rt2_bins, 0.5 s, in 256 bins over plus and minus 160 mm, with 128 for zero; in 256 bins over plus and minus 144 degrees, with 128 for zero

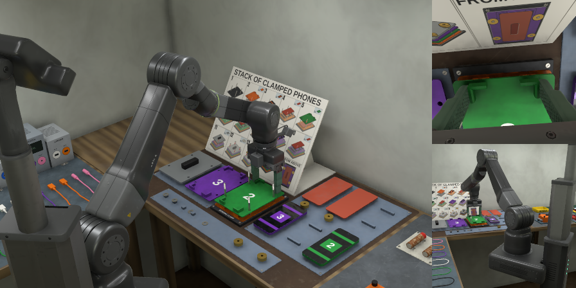R 580 -342 39, 0 0 -100, -66 -75 0, 82. Camera -1004 -496 1038, 87 16 -47, 15 -99 -7

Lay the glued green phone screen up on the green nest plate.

0 128 128 127 128 128 128 30
